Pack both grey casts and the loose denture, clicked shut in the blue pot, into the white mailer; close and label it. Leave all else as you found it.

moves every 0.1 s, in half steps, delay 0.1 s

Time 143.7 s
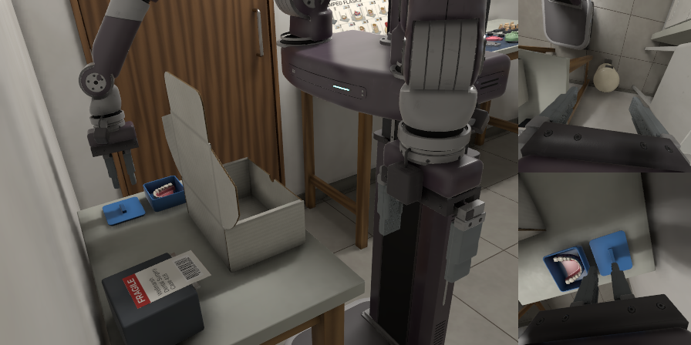C528 R414608455504600492408500462026e457500477 L541585351500600500547500412094e550463376

R486500491497486501500
hold
hold
R501498503
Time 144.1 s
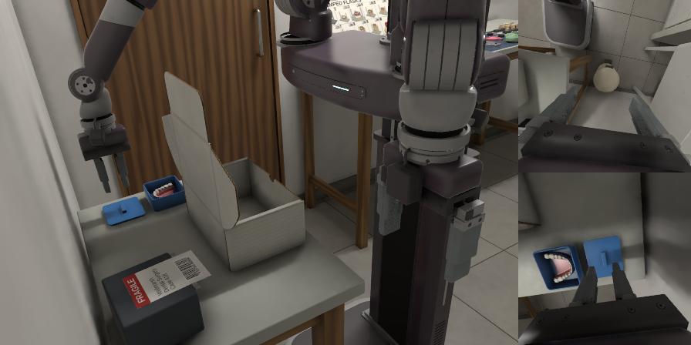C528 R411609453504600491411500454029e455504477 L541585351500600500547500412094e550463376

hold
hold
hold
R503518499
R506536496
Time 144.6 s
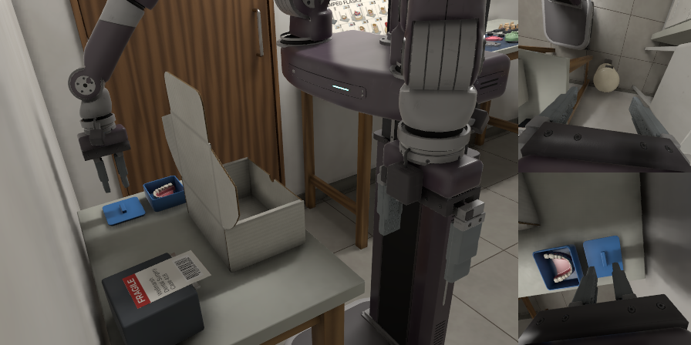C528 R411609453504600491411500454029e455504477 L541585351500600500547500412094e550463376

R506546496
R504544495
R504538497
R503530499
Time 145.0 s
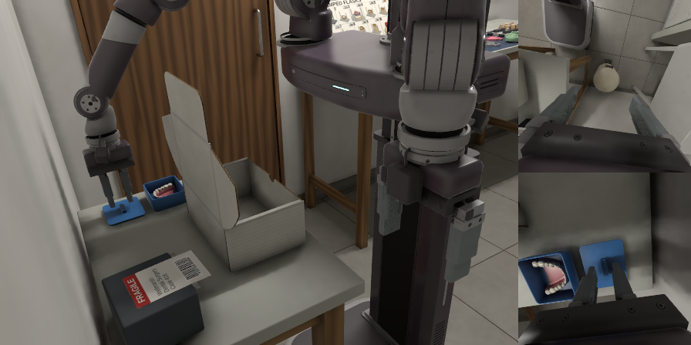C528 R411619451504600491411500454029e454511476 L541585351500600500547500412094e550463376

R502516501
hold
hold
R501500503500500500492
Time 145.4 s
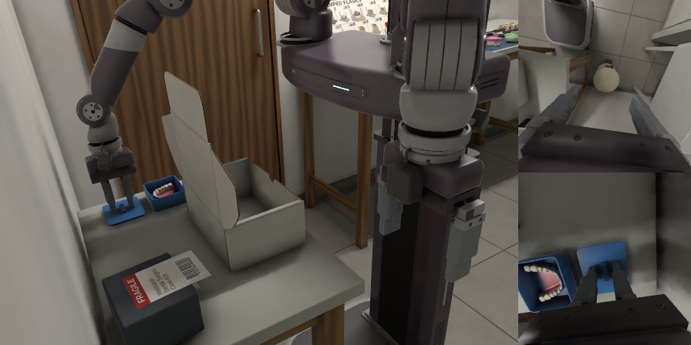C528 R412622451504600491411500454029e453515475 L541585351500600500547500412094e550463376

hold
R502500501498500499492
hold
R501500503500500500495
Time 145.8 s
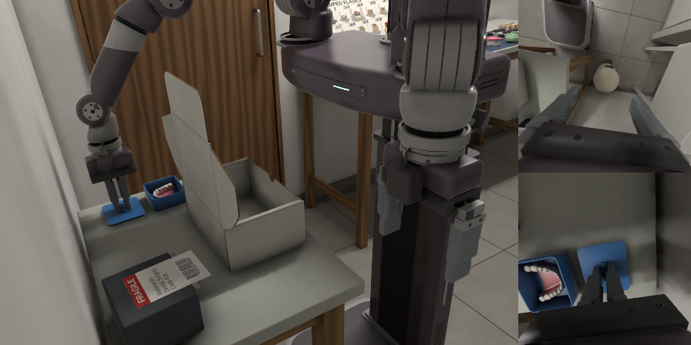C528 R412622451505599491411500454013e453515475 L541585351500600500547500412094e550463376

hold
R501500503500500500496
hold
hold
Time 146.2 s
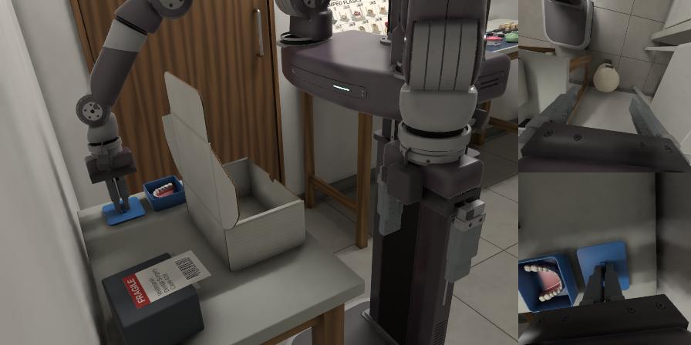C528 R412622451505599491411500454009e453515475 L541585351500600500547500412094e550463376

hold
R504480502
R506458505
R515440511
R525440521
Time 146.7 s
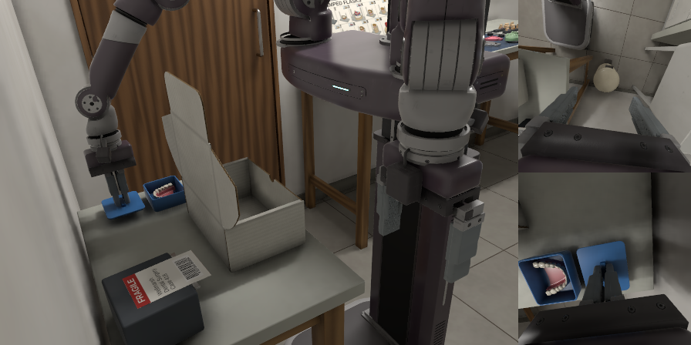C528 R412616452504599491411500454009e454511476 L541585351500600500547500412094e550463376

R543460536
R555482546
R563496550
R563500550
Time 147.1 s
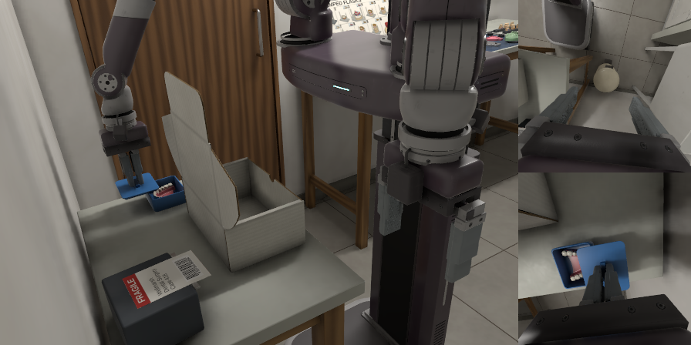C528 R422610459504599491411499454009e458498479 L541585351500600500547500412094e550463376

R553502543
R540500532
R524500520
hold
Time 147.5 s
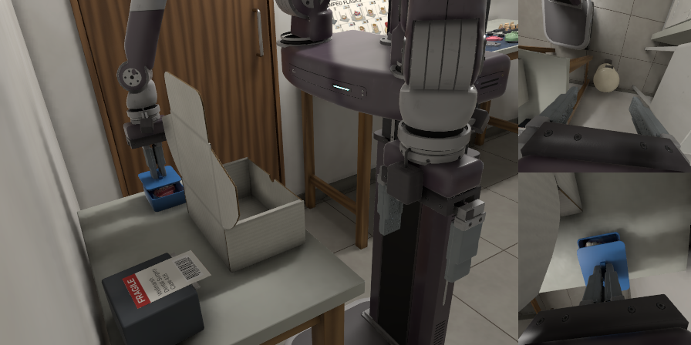C528 R432610467504599491411500454009e461493483 L541585351500600500547500412094e550463376

hold
hold
R505500489
R509502477
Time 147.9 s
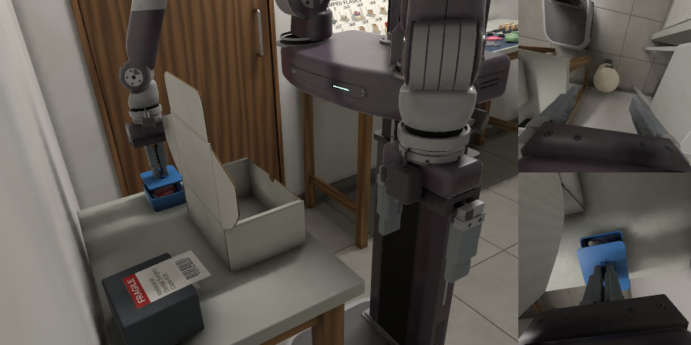C528 R432610467505599491411500454009e461493483 L541585351500600500547500412094e550463376

R508506479
R506508487
R504510495
R502512501
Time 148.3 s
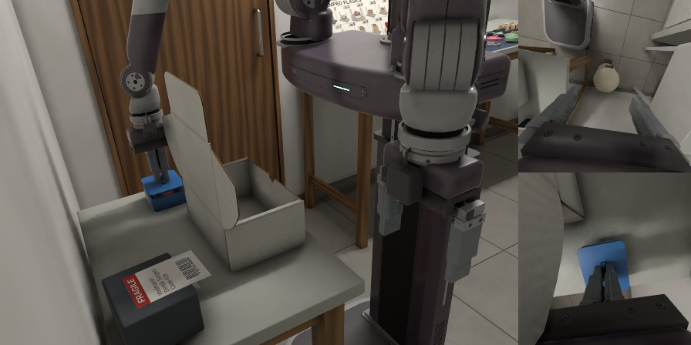C528 R434612463505599491411500454009e462494480 L541585351500600500547500412094e550463376

R501514503
R501514503
R502514501
R502518501
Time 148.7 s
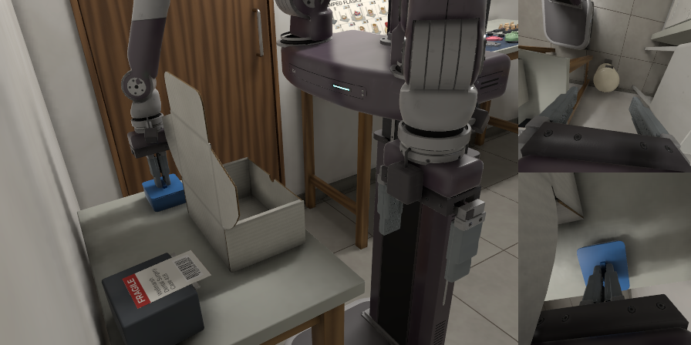C528 R434614463505599491411500454009e461496480 L541585351500600500547500412094e550463376

R502520501
hold
hold
R502498501
R501476503
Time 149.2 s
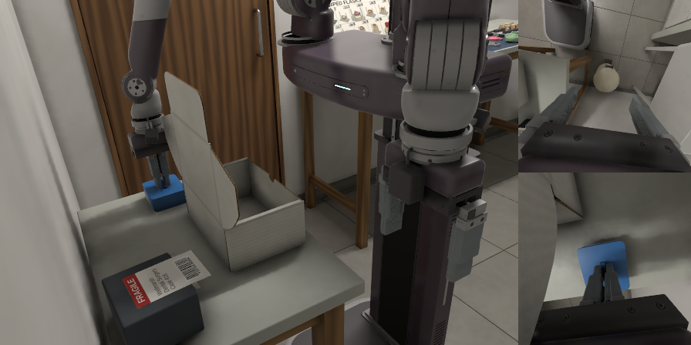C528 R434615463504599491411500454009e461497480 L541585351500600500547500412094e550463376

R501440507500494500500
R507410519500484500500
R515404538500468500500
R520412556501454498500
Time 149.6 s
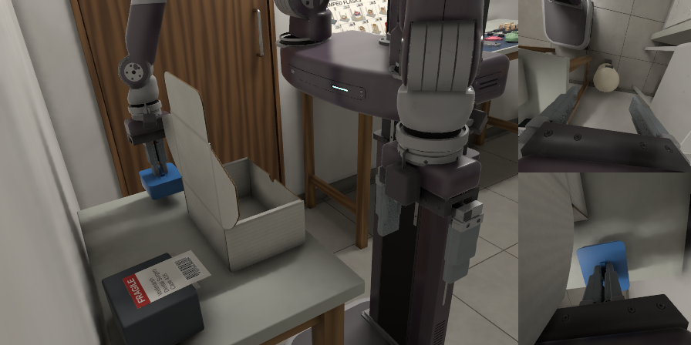C528 R434604464504599491414499449009e464488482 L540585351500600500547500412094e550463376

R526424561501444498500
R537436558501438498500
R561446536501440498500
R582454506501448498500
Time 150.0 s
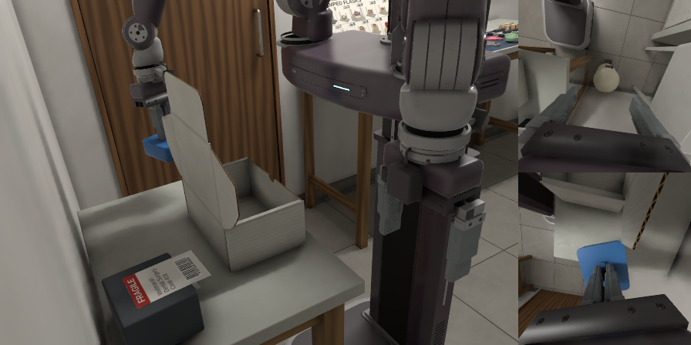C528 R440588475507599493439499421009e473474490 L541585351500600500547500412094e550463376

R591466473501454498500
R589478449501454498500
R580492434501450498500
R573500426499444497500
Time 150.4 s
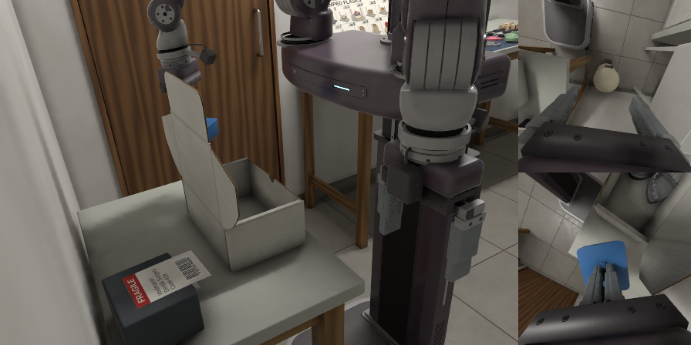C528 R457581471509600497470500405009e485466487 L541585351500600500547500412094e550463376

R565506420499440497500
R562508417498436499500
R557510419498438499500
R552510425498442499500
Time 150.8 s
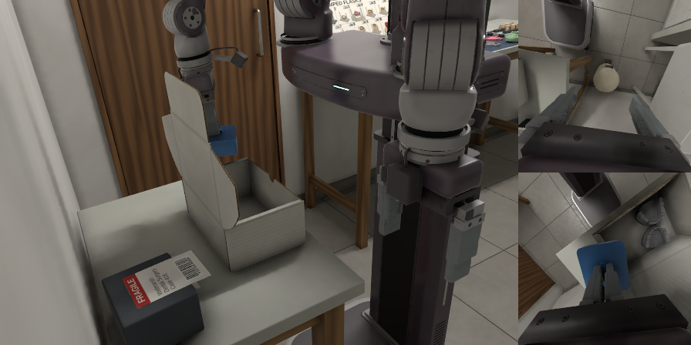C528 R470582453509600502512501401009e491466476 L541585351500600500547500412094e550463376

R537508442499454497500
R523506460498468499500
R513502482498484499500
hold
